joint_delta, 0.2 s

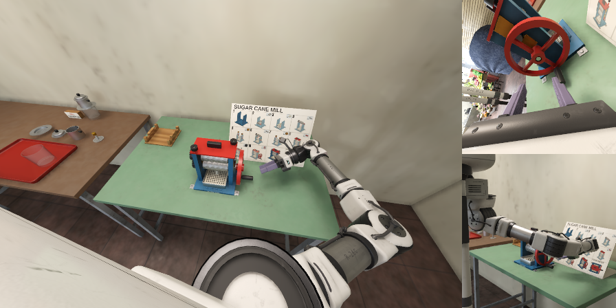R joints 57 76 -97 80 -37 90 123, 694 25 112, -45 80 -40, 77 12 -63, 52. Torso joints 681. Base. Camera 245 25 672, 64 22 -73, 32 -95 0

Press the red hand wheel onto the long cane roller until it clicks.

done
